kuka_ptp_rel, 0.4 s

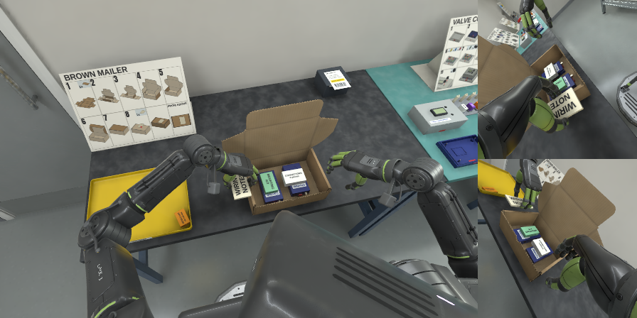R joints -16 53 29 130 78 -71 -12, 369 -313 160, 15 14 -98, 82 53 20, 56, tips 15 11 125, 21 82 126, 4 82 125, -13 82 121, -27 85 109. L joints 62 24 -65 96 81 -72 -27, 438 -22 117, 0 1 -100, -1 100 1, 52, tips 15 -12 124, 24 -79 125, 6 -79 125, -10 -42 59, -22 -41 53. Torso joints 463. Base. Camera 66 58 848, 53 -11 -84, -22 -98 -1

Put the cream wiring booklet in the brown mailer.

R: PTP_REL {A1 0.02, A2 0.00, A3 -0.13, A4 0.18, A5 -0.19, A6 0.03, A7 0.19}
R: GRIP(55.5)
L: PTP_REL {A1 2.57, A2 -14.44, A3 -3.92, A4 -13.72, A5 -3.67, A6 3.18, A7 1.25}
L: GRIP(36.6)
